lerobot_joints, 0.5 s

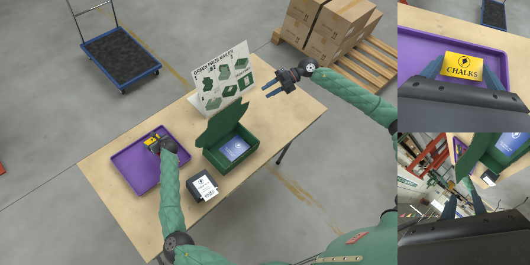R joints 35 61 -26 104 -68 62 73, 778 -363 383, 31 82 -49, -63 -20 -75, 35. L joints 55 16 -68 56 -164 43 57, 1091 93 20, 76 -1 -65, -1 -100 0, 89. Torso joints 795. Base. Camera 335 470 1393, 39 -37 -84, -65 -76 3
{"right_j1.pos": 34.9, "right_j2.pos": 61.4, "right_j3.pos": -25.9, "right_j4.pos": 104.4, "right_j5.pos": -68.0, "right_j6.pos": 61.6, "right_j7.pos": 73.1, "right_grip.pos": 32, "left_j1.pos": 55.0, "left_j2.pos": 16.1, "left_j3.pos": -67.9, "left_j4.pos": 55.7, "left_j5.pos": -164.3, "left_j6.pos": 43.1, "left_j7.pos": 56.9, "left_grip.pos": 81, "t1.pos": 795.0, "forward.pos": 0.0, "left.pos": 0.0, "turn_left.pos": 0.0}

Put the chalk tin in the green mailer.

{"right_j1.pos": 38.4, "right_j2.pos": 59.6, "right_j3.pos": -29.3, "right_j4.pos": 101.4, "right_j5.pos": -68.3, "right_j6.pos": 64.7, "right_j7.pos": 80.8, "right_grip.pos": 32, "left_j1.pos": 55.9, "left_j2.pos": 21.9, "left_j3.pos": -66.9, "left_j4.pos": 69.0, "left_j5.pos": -160.8, "left_j6.pos": 49.6, "left_j7.pos": 54.2, "left_grip.pos": 72, "t1.pos": 794.9, "forward.pos": -0.2, "left.pos": 0.0, "turn_left.pos": 0.0}
